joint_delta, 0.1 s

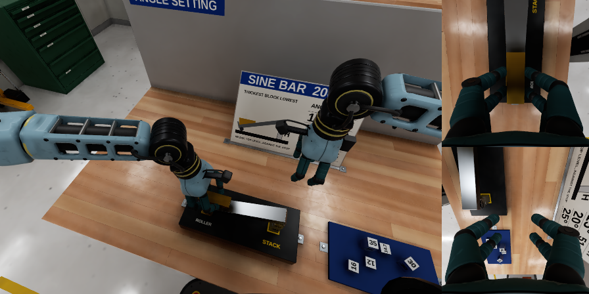R joints 94 66 -91 131 -87 91 -95, 365 -212 1105, 0 0 -100, 94 -34 0, 50, tips 18 -33 131, 19 33 131, -19 33 131, -19 -33 131. L joints 88 36 -104 120 -90 60 -118, 336 9 1017, -11 -32 -94, -94 34 0, 22, tips 19 19 130, 19 -19 131, -19 -19 131, -19 20 131. Torso joints 822. Base. Camera 128 -5 1514, 60 -3 -80, -5 -100 0

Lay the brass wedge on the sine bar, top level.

R500500500500500500500501t500500500i500501500m500500500r500500500 L498500499500497495499485t500486495i500521491m500521491r500477490 B500500500
